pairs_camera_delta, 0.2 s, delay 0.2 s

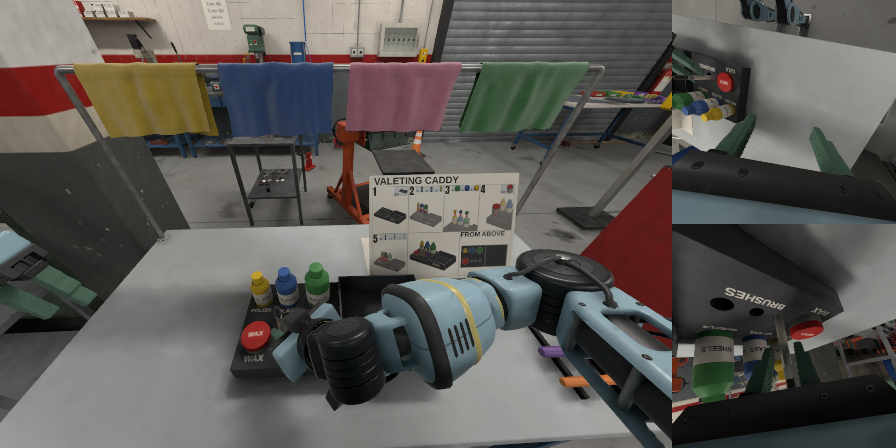R -100 201 438, -57 20 80, -67 46 -59, 28. L -426 124 351, 36 72 60, -93 31 18, 75. Base. Camera 1336, 0 -79 -62

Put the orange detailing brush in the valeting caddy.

R: position x=+32 y=-8 z=-34 rotation rx=-0.8 ry=+1.2 rz=+0.9 | L: position x=+0 y=+0 z=+0 | base forward=+0 left=+0 turn_left=+0.0
